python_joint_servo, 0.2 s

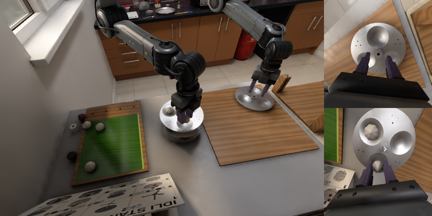R joints 7 -4 -30 80 -8 -88 12, 411 -15 139, 0 0 -100, -46 89 0, 32. L joints -16 3 26 89 -37 -73 -35, 284 391 62, 0 0 -100, 72 70 0, 45. Torso joints 720. Base. Camera 755 -148 587, -67 10 -74, 20 98 -5
right.servo_j([0.123, -0.067, -0.532, 1.399, -0.145, -1.538, 0.205])
right.gripper.move(0.032)
left.servo_j([-0.279, 0.060, 0.453, 1.558, -0.637, -1.274, -0.611])
left.gripper.move(0.045)
torso.move(0.720)
base.move(0.000, 0.000, 0.000)

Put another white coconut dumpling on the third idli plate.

right.servo_j([0.122, -0.067, -0.530, 1.393, -0.147, -1.529, 0.202])
right.gripper.move(0.031)
left.servo_j([-0.278, 0.060, 0.454, 1.557, -0.638, -1.274, -0.611])
